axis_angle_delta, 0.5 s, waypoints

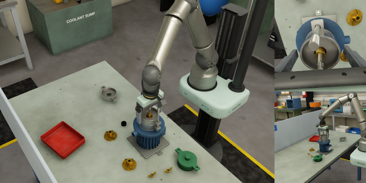R 495 66 186, 0 0 -100, 100 -6 0, 106. Base. Camera 1121 710 1117, -49 -57 -66, -76 65 1

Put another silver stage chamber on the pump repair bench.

position: 0.0 0.0 0.0; rotation: -0.80 -0.03 0.61 0.2; gripper: 7.5
base: 0.0 0.0 0.0
